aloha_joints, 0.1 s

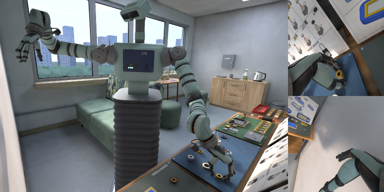R joints -22 93 47 118 117 -91 53, 359 -432 399, 0 0 -100, 100 0 0, 81, tips 13 -10 103, 18 89 104, 3 90 105. L joints 31 22 -19 70 28 -108 120, 527 337 13, 0 -1 -100, -37 -93 1, 29, tips 13 -17 104, 20 -60 105, 5 -59 105. Torso joints 365. Base. Camera 989 58 421, -97 -2 -25, -3 100 4
[0.543, 0.390, -0.337, 1.223, 0.494, -1.885, 2.101, 0.37, 0.013, -0.017, 0.104, 0.020, -0.060, 0.105, 0.005, -0.059, 0.105, -0.380, 1.625, 0.826, 2.067, 2.042, -1.588, 0.930, 1.00, 0.013, -0.010, 0.103, 0.018, 0.089, 0.104, 0.003, 0.090, 0.105, 0.365, 0.000, 0.000, 0.000]

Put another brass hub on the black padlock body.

[0.543, 0.390, -0.337, 1.223, 0.494, -1.885, 2.101, 0.28, 0.013, -0.021, 0.104, 0.020, -0.056, 0.105, 0.005, -0.054, 0.105, -0.380, 1.625, 0.826, 2.067, 2.042, -1.588, 0.930, 1.00, 0.013, -0.010, 0.103, 0.018, 0.089, 0.104, 0.003, 0.090, 0.105, 0.365, 0.000, 0.000, 0.000]
